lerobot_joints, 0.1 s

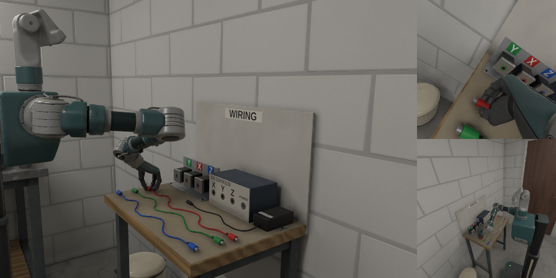R joints 86 22 -114 114 -148 76 -62, 499 40 18, 9 12 -99, 99 -12 7, 12, tips 15 33 124, 21 60 125, 4 61 125, -12 56 122, -28 57 109. Torso joints 716. Base. Camera -240 -1167 459, 66 74 -16, 75 -66 1
{"j1.pos": 86.2, "j2.pos": 22.4, "j3.pos": -114.4, "j4.pos": 113.7, "j5.pos": -147.8, "j6.pos": 76.0, "j7.pos": -61.8, "grip.pos": 13, "thumb_x.pos": 15.4, "thumb_y.pos": 33.2, "thumb_z.pos": 124.1, "index_x.pos": 21.3, "index_y.pos": 59.9, "index_z.pos": 125.2, "middle_x.pos": 4.0, "middle_y.pos": 61.0, "middle_z.pos": 125.1, "ring_x.pos": -12.5, "ring_y.pos": 56.3, "ring_z.pos": 122.1, "little_x.pos": -27.9, "little_y.pos": 57.3, "little_z.pos": 109.2, "t1.pos": 716.4, "forward.pos": 0.0, "left.pos": 0.0, "turn_left.pos": 0.0}

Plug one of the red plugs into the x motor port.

{"j1.pos": 87.3, "j2.pos": 22.9, "j3.pos": -113.8, "j4.pos": 114.7, "j5.pos": -146.6, "j6.pos": 76.5, "j7.pos": -62.3, "grip.pos": 0, "thumb_x.pos": 17.2, "thumb_y.pos": 56.0, "thumb_z.pos": 115.5, "index_x.pos": 20.2, "index_y.pos": 45.9, "index_z.pos": 120.2, "middle_x.pos": 4.1, "middle_y.pos": 53.8, "middle_z.pos": 122.3, "ring_x.pos": -12.4, "ring_y.pos": 53.2, "ring_z.pos": 122.0, "little_x.pos": -27.9, "little_y.pos": 55.7, "little_z.pos": 109.2, "t1.pos": 716.5, "forward.pos": -0.1, "left.pos": 0.0, "turn_left.pos": 0.0}
